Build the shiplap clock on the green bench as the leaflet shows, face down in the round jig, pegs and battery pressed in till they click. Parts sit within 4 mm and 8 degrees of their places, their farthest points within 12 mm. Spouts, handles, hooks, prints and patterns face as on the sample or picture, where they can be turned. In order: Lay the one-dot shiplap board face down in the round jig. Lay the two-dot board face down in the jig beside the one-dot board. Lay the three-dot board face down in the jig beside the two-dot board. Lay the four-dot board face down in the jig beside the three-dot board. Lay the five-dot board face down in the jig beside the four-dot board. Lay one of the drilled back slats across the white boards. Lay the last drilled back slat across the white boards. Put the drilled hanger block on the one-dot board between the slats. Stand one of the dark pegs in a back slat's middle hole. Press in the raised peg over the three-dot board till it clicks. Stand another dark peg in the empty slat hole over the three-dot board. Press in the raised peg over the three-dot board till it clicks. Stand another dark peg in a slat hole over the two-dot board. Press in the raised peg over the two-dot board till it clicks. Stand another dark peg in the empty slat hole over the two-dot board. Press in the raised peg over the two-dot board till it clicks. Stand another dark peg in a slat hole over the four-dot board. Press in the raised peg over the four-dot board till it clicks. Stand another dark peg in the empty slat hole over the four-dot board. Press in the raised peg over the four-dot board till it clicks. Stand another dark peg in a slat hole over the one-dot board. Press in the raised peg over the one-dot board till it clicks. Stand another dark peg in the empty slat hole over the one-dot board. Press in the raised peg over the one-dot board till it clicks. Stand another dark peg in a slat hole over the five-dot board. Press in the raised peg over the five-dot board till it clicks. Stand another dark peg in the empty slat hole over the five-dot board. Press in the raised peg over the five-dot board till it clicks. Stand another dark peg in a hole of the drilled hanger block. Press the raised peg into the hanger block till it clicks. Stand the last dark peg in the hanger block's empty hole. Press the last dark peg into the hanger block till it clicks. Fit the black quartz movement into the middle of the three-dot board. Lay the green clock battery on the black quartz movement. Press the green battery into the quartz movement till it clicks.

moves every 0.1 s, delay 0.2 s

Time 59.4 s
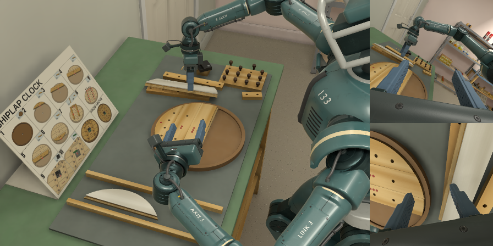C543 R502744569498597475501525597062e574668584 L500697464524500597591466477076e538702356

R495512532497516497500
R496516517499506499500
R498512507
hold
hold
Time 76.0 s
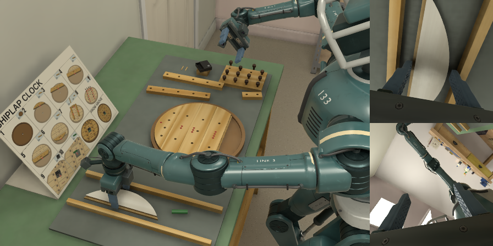C543 R535697552476499403562577484076e621680598 L449760451500600499533501594066e513688415

L500500500500500500460
L500500500500500500460
L500500500500500500460
L500500500500500500460
L500500500500500500490
L500500500500500500490
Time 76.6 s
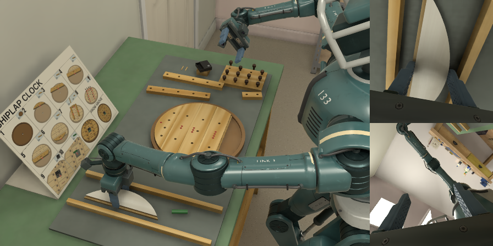C543 R535697552476499403562577484076e621680598 L449760451500600499533501594055e513689415

L500500500500500500490
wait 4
L500490500
L501479501
L508468505503500500500
L516463510508501501500e497475466
L522464515515502503500
R499500498500500500506 L526469519521504503500
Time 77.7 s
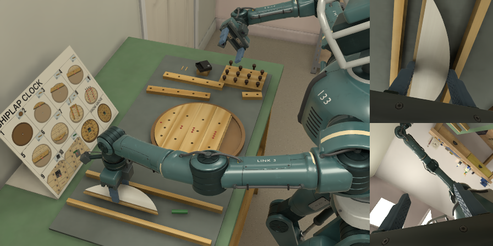C543 R535697552476499403562577484076e621680598 L451750453499600502533498594055e512681407

R494501491501500503500 L527473521524505504500
R488501483501499508500 L526474522525504504500
R484502476502497517500 L527475521526504504500
R482503472503496526500 L528475521526505504500
R482503470503495531500 L528475521526505504500
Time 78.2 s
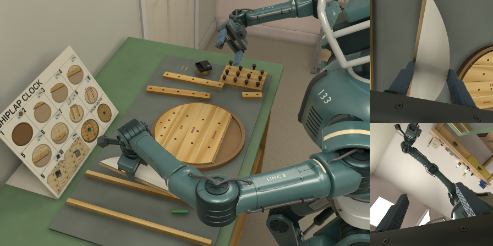C543 R532697548476499403558580485082e619681598 L463736462493593536540469586055e515679386

R482503470504495533500e467507496 L529474521526505505500
R482503470504495533500e469505495 L528474520526505505500
R482502470504495533500 L528474520525505505500e514516480
R482503470503495532500 L528473519525504504500e513516484
R482504469503495533500 L529472519525504504500
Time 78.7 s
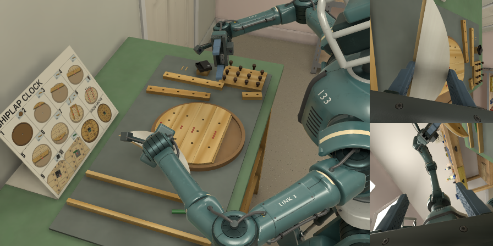C543 R522699531488495401503600495082e599685595 L480722474491562578552436557055e525687367

R483504468504496533500 L529473517525505505500
R485503467504496531500 L529472517525505505500
R486503464503496526500 L529472516524504504500
R488503461502497519500 L529472516522504504500
R492502464501499510500 L527476514516503503500
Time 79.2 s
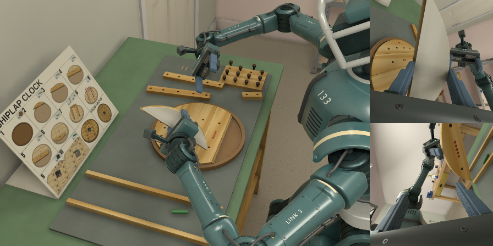C543 R514700515498497400451587499082e586690590 L494708483495525597561424523055e530698363

R498500473500500503500 L521481511509501501500
R501500485 L514489507
R501500495500500500500
hold
hold
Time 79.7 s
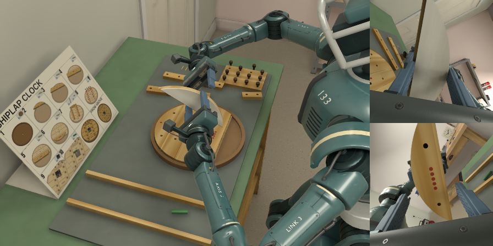C543 R510701500501499400436577498082e578693585 L506697490498500600564424502055e532707365

R500500500
R500500499
R500499493e497496499
R501498487
R501498485
R501499486500500499500
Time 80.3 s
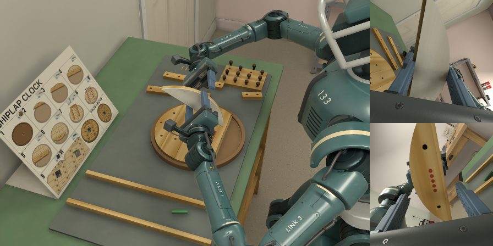C543 R510701498501499400436577498082e577692585 L506698490498501600564424502055e532707365

R500500488
R500500490
R500500494
hold
hold
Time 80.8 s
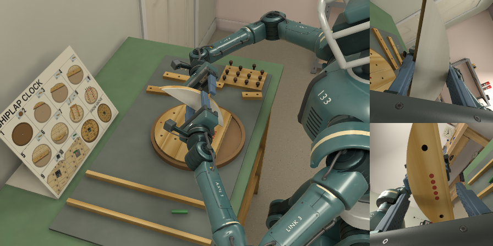C543 R511700491501499400437578498082e575692584 L506698490498501600564424502055e532707365

R501500500500500500460
R500500500500500500460
R500500500500500500460
R500500500500500500460
R500500500500500500490
R500500500500499500490
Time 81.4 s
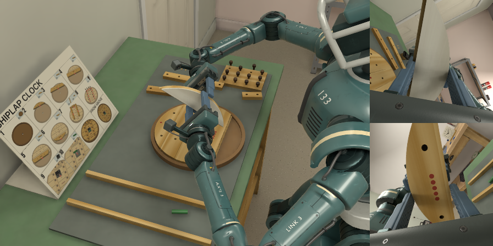C543 R511700491501499400437578498061e575692583 L506698490498501600564424502055e532707365

R500500500500499500490
L500499500500501501500
hold
R501500500500500500500
hold
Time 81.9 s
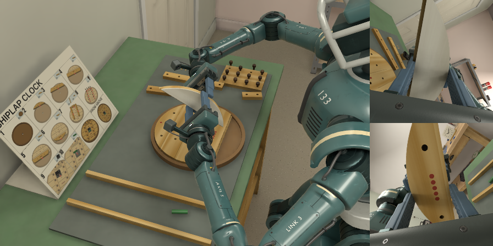C543 R510700491502499400437578498060e574692583 L506697490498501600565424502055e532707365

hold
hold
L500500500500500500518
hold
hold
hold
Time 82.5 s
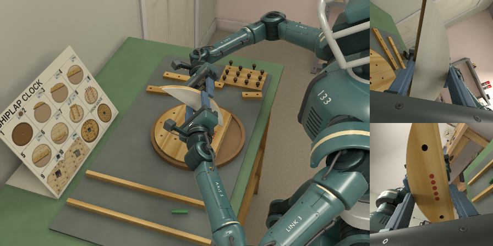C543 R511700491501499400437577499060e575692584 L506697490498501600565424502058e532707365

hold
hold
R500496503 L500500495
R500489508 L500500487
R505493513504499501500 L499500476
R514508515510497503500 L497500467
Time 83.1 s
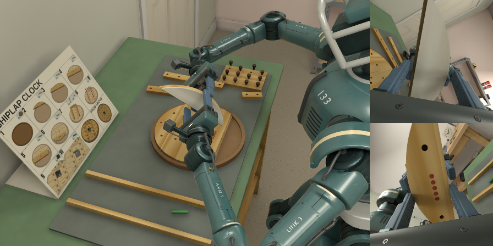C543 R511699492502499400437578498060e575692584 L506697488498501600565424502073e533707365

R519520515516496505500 L492500462
R518525512521495507500 L486499462
R515525509524494508500 L484500467
R513525507525494508500 L486500475
R513526508525494508500e501477502 L490500484
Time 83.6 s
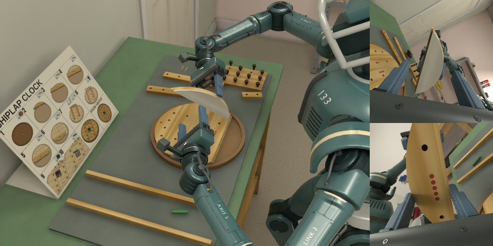C543 R518706499507525403430570514060e580686588 L502697471499501600565424502073e543708355

R513525508525494508500e501476501 L495500494
R513524508524495508500e498478498
R512524509524495508500
R512524509525494508500 L500500500
R512524509525494508500
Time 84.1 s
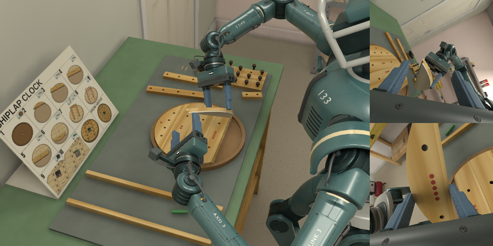C543 R525720503509566426419548534060e580674588 L498697465499501600565424501073e546707352

R512523509525494508500
R511523510525494508500
R510522510525494507500e486479487
R510521510525495507500e483478483
R510522510524495508500e481480480
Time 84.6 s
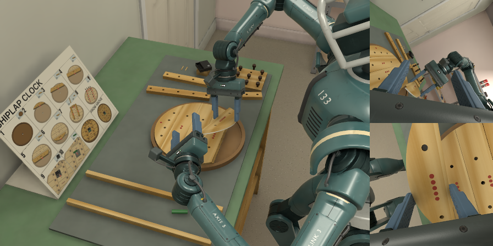C543 R532734508502595468409515539060e575662583 L498697465499501600565424501073e546708352

R511525510522495508500
R510527508517496506500
R507527505509498503500
R503521502
R501510500
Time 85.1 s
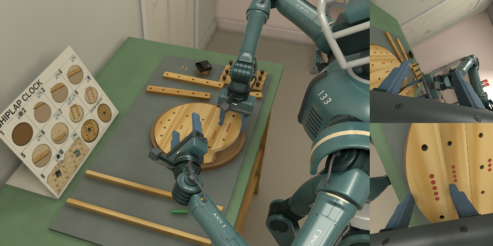C543 R537746513492600502406492534060e566656575 L498697465499501600565424501073e546708352

hold
hold
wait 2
R501505501
R501511501500500499500
R501513500
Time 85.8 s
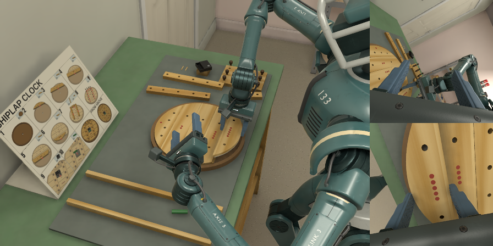C543 R537750513492600502406492534060e564659574 L498697465499501600565424501073e546708352

R500510500
R500508500
R500506500
R499504500
hold
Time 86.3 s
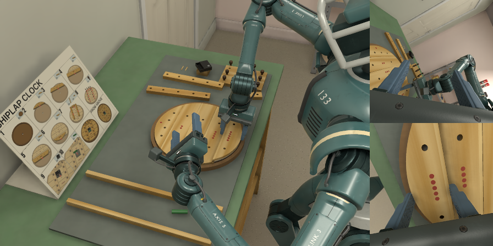C543 R538756513493600502406493534060e563663573 L498697465499501600565424501073e546708352

hold
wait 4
R499500499
hold
R500500500
Re500496499
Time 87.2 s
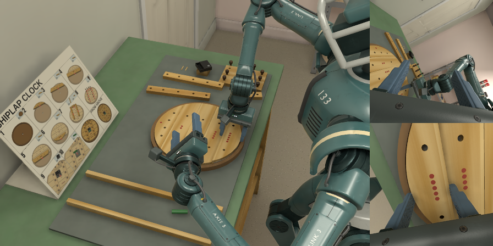C543 R537757513493600502406493534060e562663573 L498697465499501600565424501073e546708352

hold
hold
R500500500500500500510
R500500500500500500508
hold
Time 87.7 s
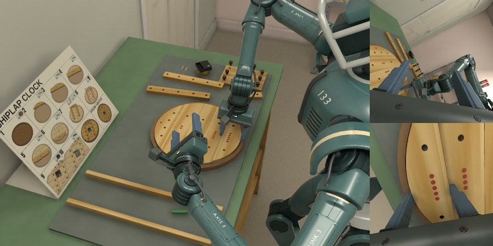C543 R537757513493600502406493534060e562662572 L498697465499501600565424501073e546708352

hold
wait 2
R500489500
R498478502
R491472513500503500500
R483474524500508500479
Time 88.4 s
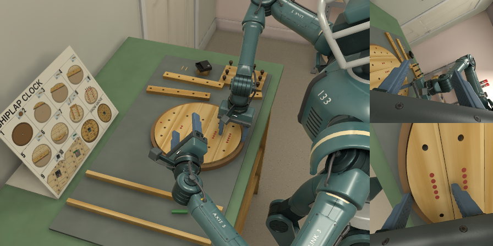C543 R537755513493600502406493534068e562661573 L498697465499501600565424501073e546708352

R476481533499517500500
R473490537499524499500
R473496538499527499500
R473499538499528499500e507502506
R473500538499529499500e504503504
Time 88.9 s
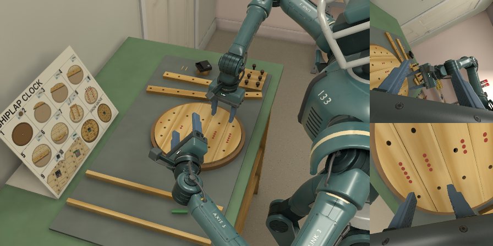C543 R528744526494600502416494554049e572657580 L498697465499501600565424501073e546708352

R472500537499528499500e501504502
R473501537499528499500e499505501
R473500538499529500500
R473500538499528500500
R473500537499528499500
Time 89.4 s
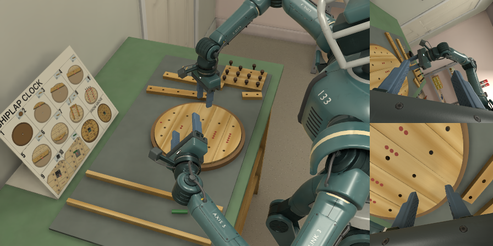C543 R513743546498600502454497589047e573660582 L498697465499501600565424501073e546708352

R473501536499528499500
R473502536499527500500
R473505537499523500500
R474509536499518500500
R482515526500510500500
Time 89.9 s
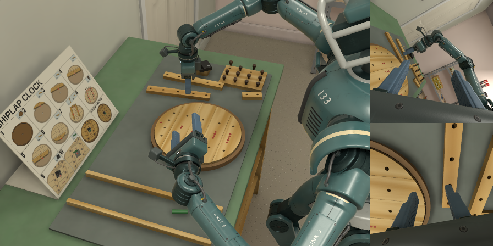C543 R499744566500600500505500600047e569665580 L498697465499501600565424501073e546707352

R491519513
R497513505
R499505501
hold
hold
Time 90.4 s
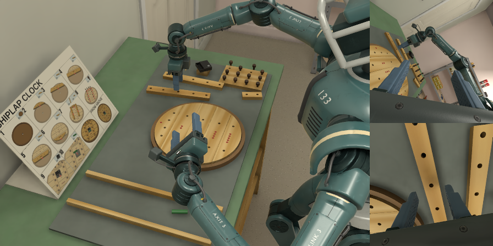C543 R491751577500600499522501598047e563673575 L498697465499501600565424501073e546707352

R500508500
R500516500
R500519499
R500517499
R500515500
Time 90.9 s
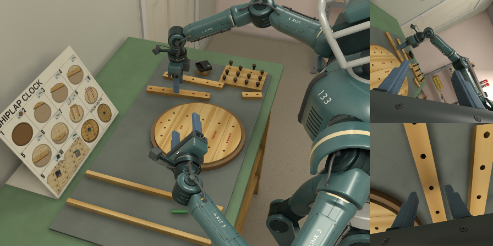C543 R491754577500600499522501598047e562674575 L498697465499501600565424501073e546707352

R500512500
R500507500
hold
hold
R500500500501500499460
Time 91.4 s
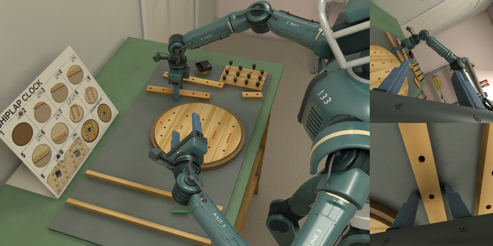C543 R491761576500600499522501598047e561678574 L498697465499501600565424501073e546707352

R500500500500500499460
R500500500500500500460
R500499500500500501463
hold
R500500500500500500500
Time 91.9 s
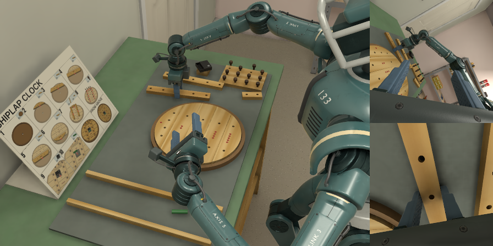C543 R491761576500600499522500598031e561679573 L498697465499501600565424501073e546707352

hold
hold
hold
R500491500
R500481499
R501470493e503478503
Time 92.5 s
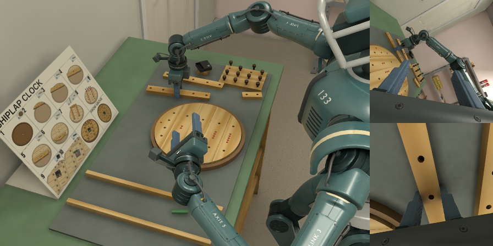C543 R491761576500600500522500598030e561678573 L498697465499501600565424501073e546707352

R502465485
R505470471500501500500
R508480458500502499500
R509490450500503499500
R509495448500503500500
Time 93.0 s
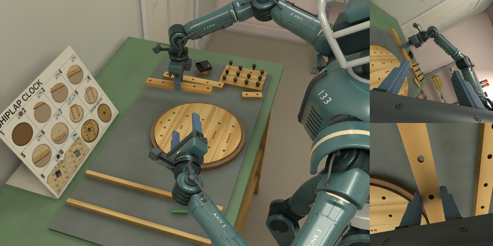C543 R493746567500600500523500597030e563668575 L498697465499501600565424501073e546707352

R509499448500503500500
R509500448499503500500
R509501447499503500500e489491484
R509500448500503500500e488490481
R509500449500503500500e486493479
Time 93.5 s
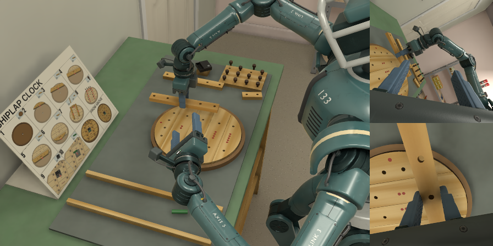C543 R498745537500600500529500596030e559661569 L498697465499501600565424501073e546708352

R509501449500503500500e486495478
R509503450499503500500e485497476
R508506453
R506512466
R504516481
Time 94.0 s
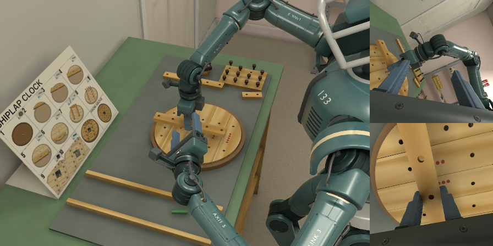C543 R502746513500600500533500594030e553658559 L498697465499501600565424501073e546708352

R502512493
hold
hold
hold
R499505501500501499500
R499511501
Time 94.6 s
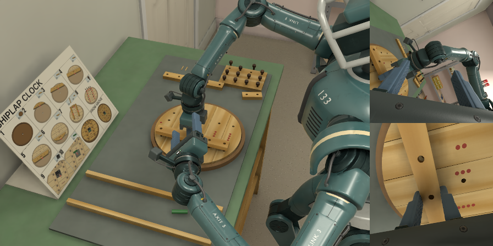C543 R504751505500600500533500594030e549661554 L498697465499501600565424501073e546708352

R500513500
R500509500
R500504500
hold
R500500500
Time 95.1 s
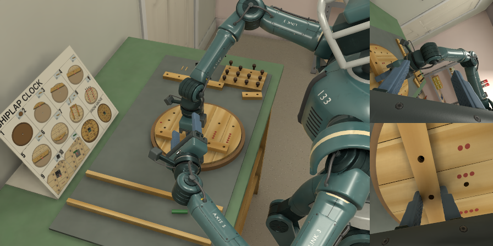C543 R504755506501600500534500594030e548663553 L498697465499501600565424501073e546708352

hold
R500500500500500500510
R500500500500500500508
hold
hold
hold
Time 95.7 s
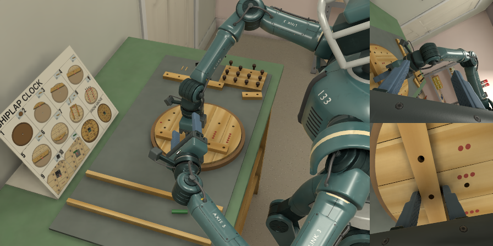C543 R504755506501600500534500594039e548664553 L498697465499501600565424501073e546708352

hold
R500489500
R500478503
R500473518
R501477535501501500510
R501485547
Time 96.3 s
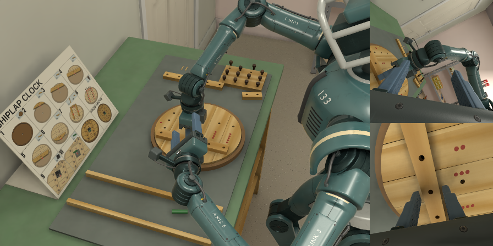C543 R504748509501600500534500594038e551659556 L498697465499501600565424501073e546708352

R501493552500500500500
R501498554
R501499554e523509530
R501499554
R501500554
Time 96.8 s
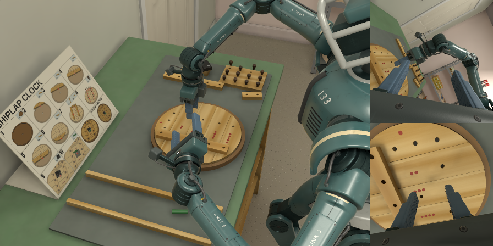C543 R504743535501600500535500594048e563659572 L498697465499501600565424501073e546708352

R501500554
R502500553
R502500553
R501500553
R501500554
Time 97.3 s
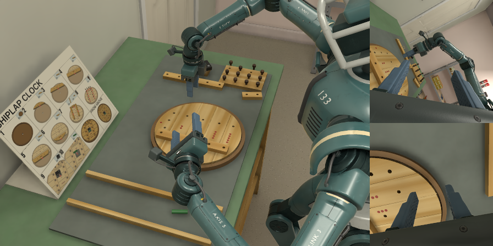C543 R505743561501600500535500594048e571663581 L498697465499501600565424501073e546708352

R501502553
R501505552
R501508548
R501514534
R501519516
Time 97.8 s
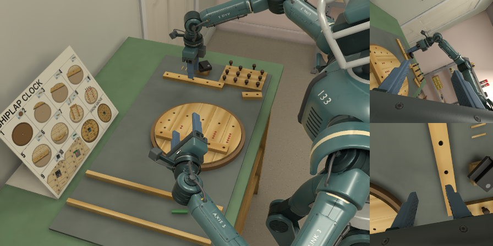C543 R505745589500600499535500594048e577667586 L498697465499501600565424501073e546708352

R500514505
hold
hold
hold
R500509500500499501500e498500499
R499517500
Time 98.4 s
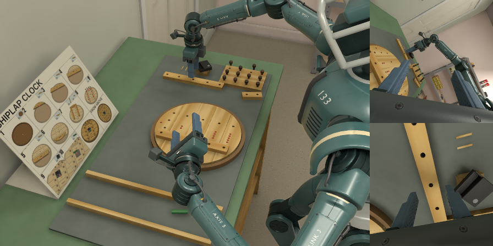C543 R506750596500600500535500594048e576672586 L498697465499501600565424501073e546708352

R499520499
R499518499
R500515500
R500512500
R500507500
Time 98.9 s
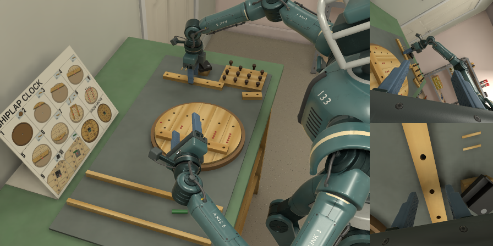C543 R505758596499600500534501594048e574675585 L498697465499501600565424501073e546708352

hold
hold
R500500500500499500460
R500500500500499500460
R500500500500500500460
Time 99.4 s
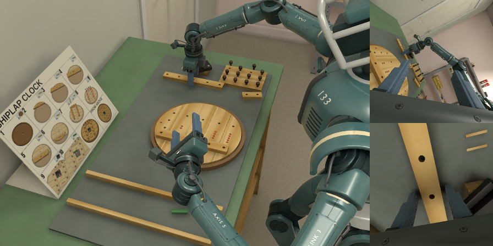C543 R505761596499600500534501594048e574677585 L498697465499501600565424501073e546708352

R500500500500500500464
hold
hold
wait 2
R500490500
R500480499
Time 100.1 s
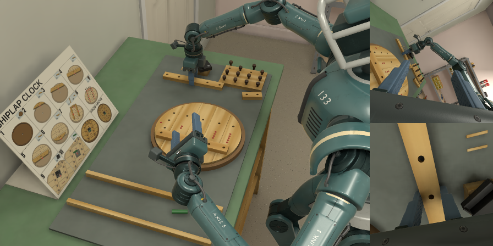C543 R505761596499600500533501594030e574677585 L498697465499501600565424501073e546708352

R501469493
R503464483
R504470468e510485505
R506481456e509490504
R507491450
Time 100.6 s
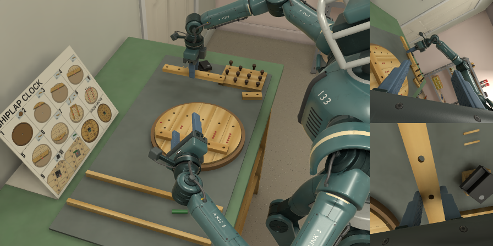C543 R506748591499600500533501594030e577670586 L498697465499501600565424501073e546708352

R507496448500501500500
R507499447
R507500447
R507500447
R507501448e484494488
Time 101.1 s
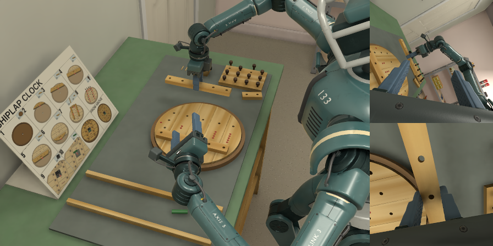C543 R510744564499600501534500594030e578666586 L498697465499501600565424501073e546708352

R507503448e482494486
R507507452e481496485
R505513466
R503517481
R501512493
